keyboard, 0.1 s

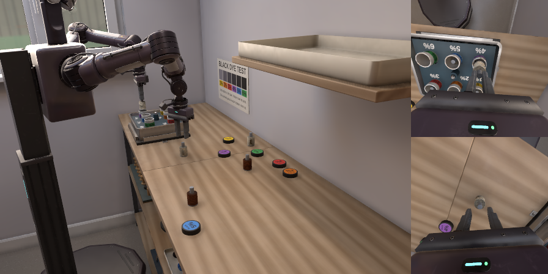R -126 489 1422, 0 100 0, -76 0 65, 36. L -364 410 1841, 0 100 0, -33 0 94, 12. Base. Camera 587, -2 33 94, 100 6 0

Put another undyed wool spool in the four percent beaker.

R> a1 f7 L> f2 x12
